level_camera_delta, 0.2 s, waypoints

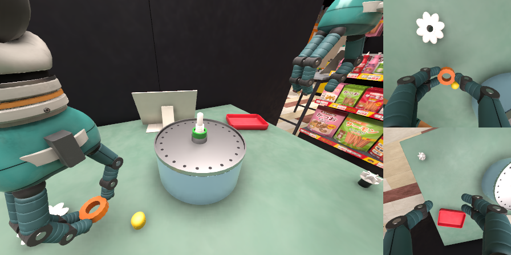R 267 57 278, 0 100 0, -98 0 -19, 55, tips 0 -36 146, 12 35 147, -12 35 147. L -146 193 106, 1 100 0, 40 0 92, 25, tips 0 22 145, 12 -20 147, -12 -20 146. Base. Head -11 30. Camera 251, 0 50 87, 100 0 0

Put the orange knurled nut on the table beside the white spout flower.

R500499500500500500501t500500500i500501501m500500500 L486544490500531500485t500483493i500513495m500513496 B500500500 E501500
